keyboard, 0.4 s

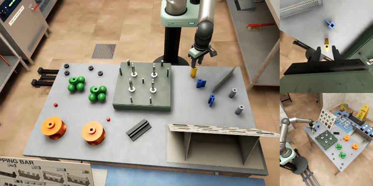R 257 799 737, 0 100 0, -82 0 -57, 38. Base. Camera 912, -6 82 57, 100 7 0

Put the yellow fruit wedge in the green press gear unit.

> a2 f14 s1 q1
